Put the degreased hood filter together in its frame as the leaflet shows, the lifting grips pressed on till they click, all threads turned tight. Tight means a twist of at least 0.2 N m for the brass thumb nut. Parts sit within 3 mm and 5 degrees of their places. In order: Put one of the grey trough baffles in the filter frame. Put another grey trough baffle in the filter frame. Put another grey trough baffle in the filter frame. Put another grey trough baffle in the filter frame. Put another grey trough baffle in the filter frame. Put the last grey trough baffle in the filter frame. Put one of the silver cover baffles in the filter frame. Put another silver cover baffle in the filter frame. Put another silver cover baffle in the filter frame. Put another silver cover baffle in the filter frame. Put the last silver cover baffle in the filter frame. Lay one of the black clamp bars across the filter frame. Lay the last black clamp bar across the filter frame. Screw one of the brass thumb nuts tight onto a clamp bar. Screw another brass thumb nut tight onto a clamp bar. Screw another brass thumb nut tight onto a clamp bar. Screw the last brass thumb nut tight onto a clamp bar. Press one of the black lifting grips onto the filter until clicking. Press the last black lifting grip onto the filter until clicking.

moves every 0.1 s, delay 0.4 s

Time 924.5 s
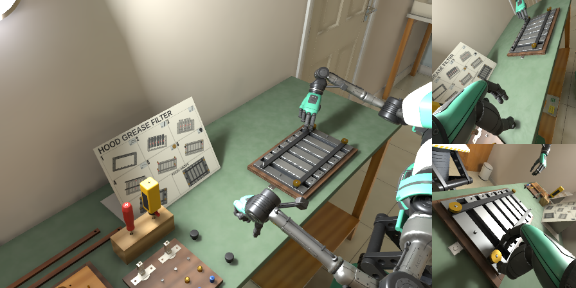C538 R603728579500600500455500411036t510520624i524571626m506571625r490540566l479539559e683706573 L527705424500600499514499401037t515479625i524427625m507427625r490460566l479460559e592678352

R487500487t500507499
R483500495t499506499
R482500502t496505499
R485500509t495502500
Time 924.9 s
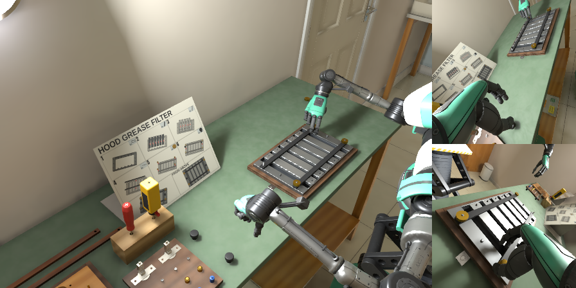C538 R607728573500600500455500411039t517517625i524571626m506571625r490540566l479539559e689707574 L527705424500600499514499401037t515479625i524427625m507427625r490460566l479460559e592678352

R491500516
R499500518t497498500
R507500517t498497500
R513500512t500496501
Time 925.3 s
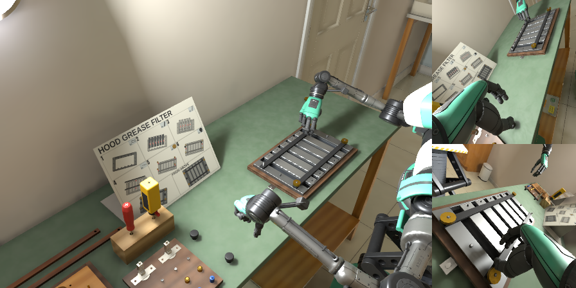C538 R600728571500600500455500411031t518525624i524571626m506571625r490540566l479539559e683708573 L527705423500600499514499401037t515479625i524427625m507427625r490460566l479460559e592678352

R518500507t501493501
R517499504t503495501
R513500505t506497501
R507499505t506500500
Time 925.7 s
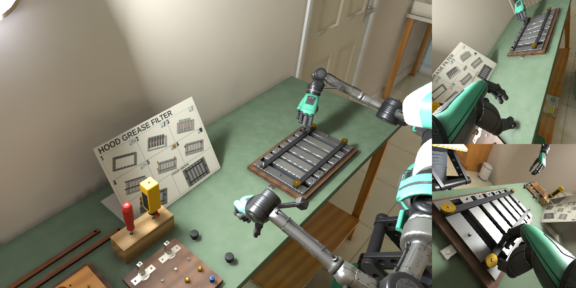C538 R600728578500600500455500411029t511527623i524571626m506571625r490540566l479539559e680707573 L527705423500600499514499401037t515479625i524427625m507427625r490460566l479460559e592678352

Rt502502500
hold
hold
hold
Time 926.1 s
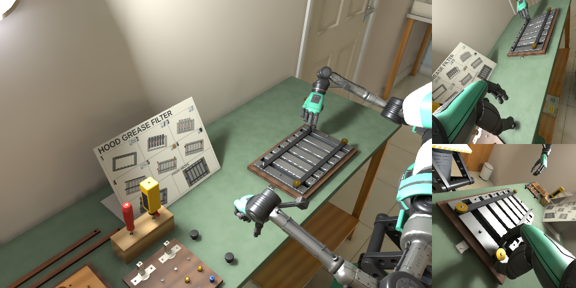C538 R605729580500600500455500411036t514520625i524571626m506571625r490540566l479539559e685707574 L527705424500600499514499401037t515479625i524427625m507427625r490460566l479460559e592678352

Rt499503500i500496500m500497500
Rt499506500i500494500m500495500
Ri500494500m500495500
Rt500505500i500494500m500495500
Rt500501500i500494500m500495500
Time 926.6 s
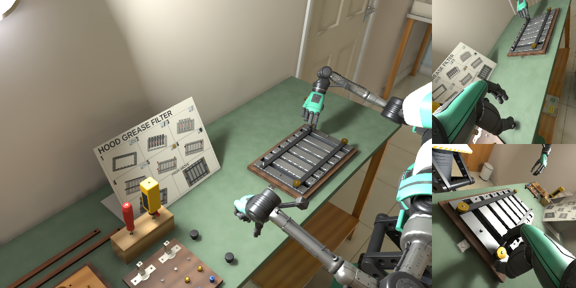C538 R606728581500600500455500411034t515522625i524571626m506571625r490540566l479539559e685706574 L527705424500600499514499401037t515479625i524427625m507427625r490460566l479460559e592678352

Ri500496500m500495500
Ri499499499m500495500
Rt501509498i499495498m500498499
Rt502520495i498490497m500494497r500500497l500500498
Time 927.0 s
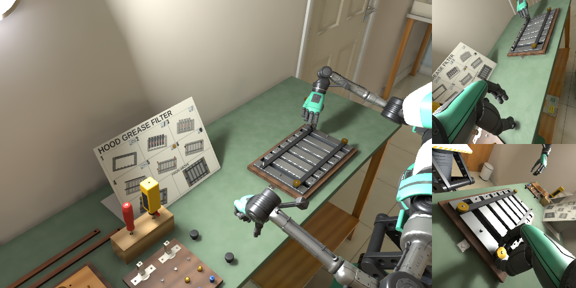C538 R606728581500600500455500411022t515527625i524564626m506564625r490540566l479539559e685706574 L527705424500600499514499401037t515479625i524427625m507427625r490460566l479460559e592678352

Rt502523493i498488497m500492496l501500497
Ri498488496m500492496r500500497
Ri498487496m500491496r500500497l501501498
R500500500501502500500t503521493r500500497l500500498
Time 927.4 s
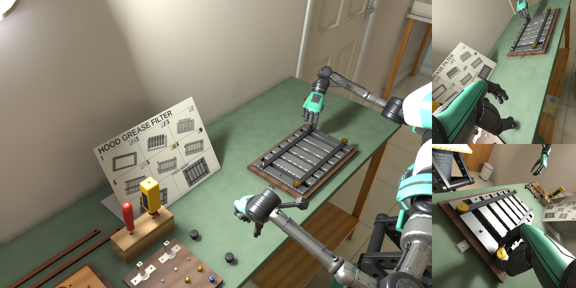C538 R605728581500600500455500411020t515527625i524562625m506562626r490540566l479539559e685706574 L527705424500600499514499401037t515479625i524427625m507427625r490460566l479460559e592678352

R501499500501514500500r500500497l500500498
R501499500500527500500r500500497l500500498e529498502
R501499500500534500500
R501499500500536501500t505524492i498486495m499489495r500501498l500501498
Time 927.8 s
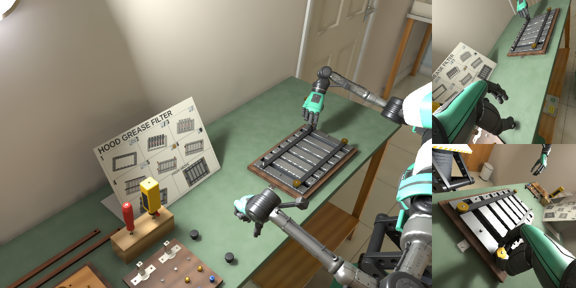C538 R605728581500600500455500411018t514529625i524562626m506561625r490540562l479540556e685706574 L527705424500600499514499401037t515479625i524427625m507427625r490460566l479460559e592678352

R501499499500536501500t506527490m499488494
R501499499500536501500t507529489i497484494m499486494r500501498
R501499499500536500500t508529489l500501499
R501499499500535500500t510529489m499486493r499501499
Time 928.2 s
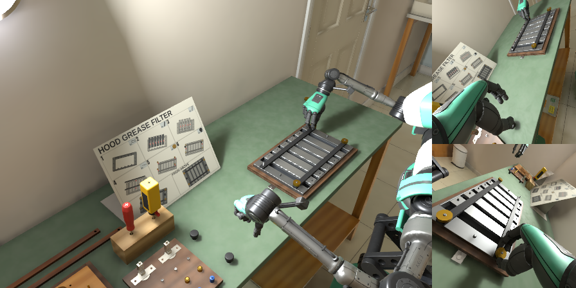C538 R606728581501600500431501428018t513529624i524561626m507562625r490540559l479540553e694706574 L527705424500600499514499401037t515479625i524427625m507427625r490460566l479460559e592678352

R500499499500529500500m499485493l500501499
R500499499500522501500
R500498499500517500500t513529489r500501499
R500498499500512500500
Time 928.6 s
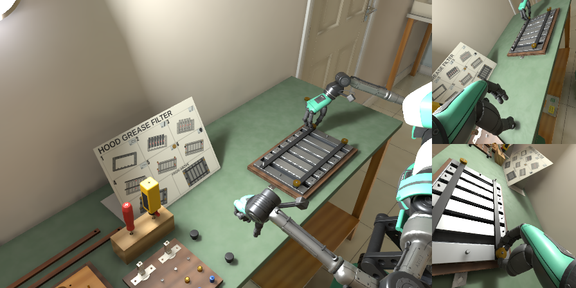C538 R606729580500600500403500476017t510530624i525560626m506562626r490541557l478541551e707702574 L527705424500600499514499401037t515479625i524427625m507427625r490460566l479460559e592678352

R500498499500507500500
Rt515530489r500501500
hold
Rt516530488m499484492
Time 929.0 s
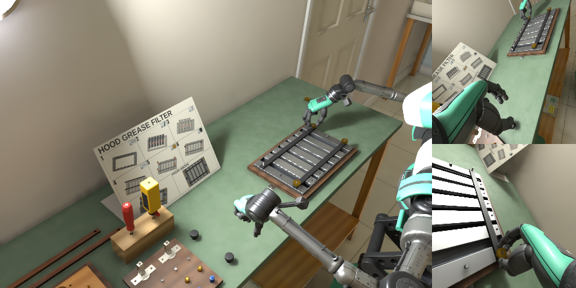C538 R605729580500600500400500505017t509530624i525560625m506562626r490542556l478542551e711699574 L527705424500600499514499401037t515479625i524427625m507427625r490460566l479460559e592678352

hold
R501499500501506500500t504530487i496486494m500483491
R501499500500516500500
R500499500500524500500t502530487
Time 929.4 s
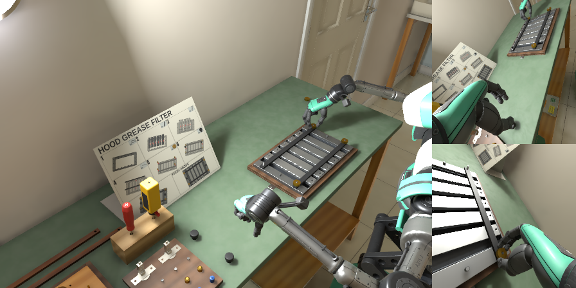C538 R605729580500600500400500508016t516530625i525559625m506563626r490543556l478542551e712699574 L527705424500600499514499401037t515479625i524427625m507427625r490460566l479460559e592678352

R500499501500527500500m499481491
R500499502501527499500t501526489i498487495m498480490
R502499503501526499500t495520492m498480490
R504499502500525499500t494510495i499489496m499484493
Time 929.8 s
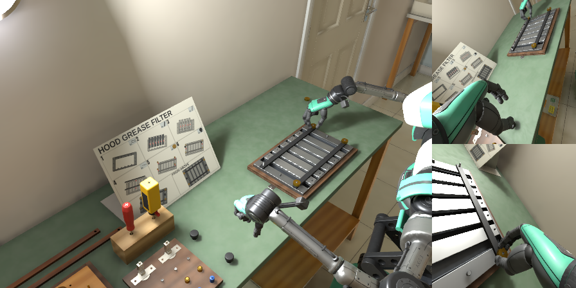C538 R605729580500600500402500522016t518531624i523559625m507564626r490543556l478542551e712698574 L527705424500600499514499401037t515479625i524427625m507427625r490460566l479460559e592678352

R505499502500523499500t494511495
R505499502500519499500t494512495i498488495
R505500502501514499500t494513494m498482492
R505500501501509499500i497486494
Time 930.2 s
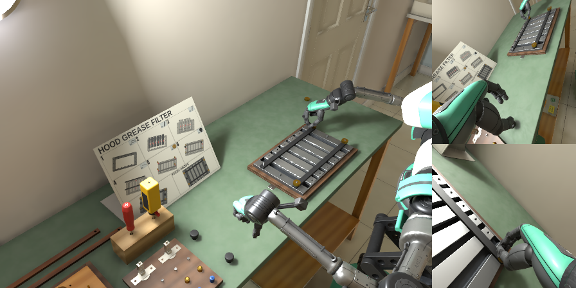C538 R604728580500600500416500555000t525549618i523554624m506561625r490543556l478542551e708702574 L526705423501600499514499401037t515479625i524427625m507427625r490460566l479460559e592678352

Rm498482492
Rt494513494i496484494
hold
hold
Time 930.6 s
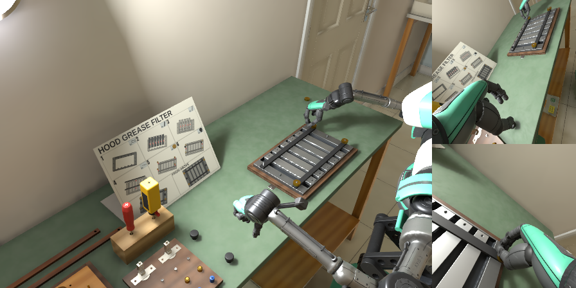C538 R604728580499600500432499573000t525550618i524556625m507561626r490543556l478542551e704705574 L526705424501600499514499401037t515479625i524427625m507427625r490460566l479460559e592678352

R502499500500500500500i496483493m498481492
Rm498481491
Rt494514493
hold
Rt496514493
Rt494507497i497487495m501488494r500499501l500499501
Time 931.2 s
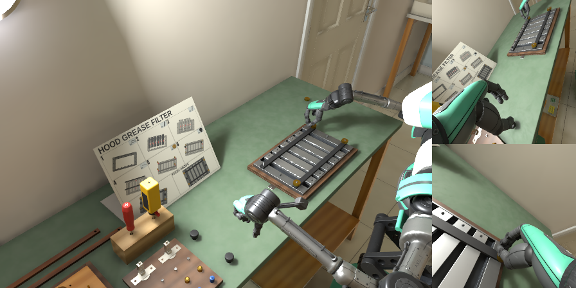C538 R604728581499600501433499574000t525550619i524556626m506560626r490543556l478542551e703706574 L527705424501600499514499401037t515479625i524427625m507427625r490460566l479460559e592678352

Rt492490502i499501498m501500497r500498504l501499504
Rt491475505i500513500m501510499r500499506l501498507
Rt490471505i501514500m500512499r500498508l500499504
Rt489469506i500511501m500511501
Rt487471504m500504501l500500502
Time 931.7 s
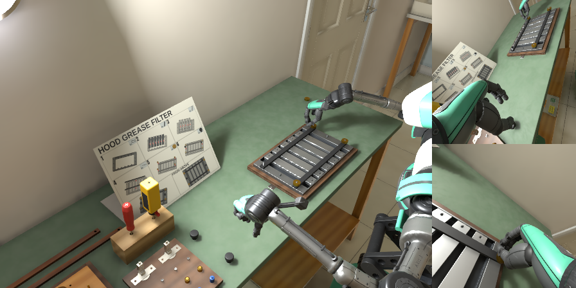C538 R603728581498600501433498574000t524550619i524557626m506558626r490542557l478541551e702706574 L527705424500600499514499401037t515479625i524427625m507427625r490460566l479460559e592678352

Rt494487501
Rt501502500i500500499r500500501
Rt503508500i500499499
Rt503508500l501500501
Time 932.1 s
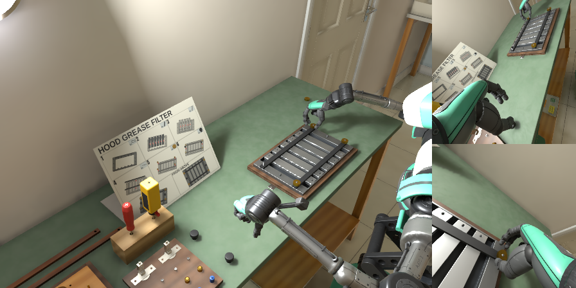C538 R604728580499600501434499575035t515521624i524571626m506571625r490540565l478540557e703706573 L527705424500600499514499401037t515479625i524427625m507427625r490460566l479460559e592678352

hold
Rt501502500l500499501
hold
R501500500500498499500
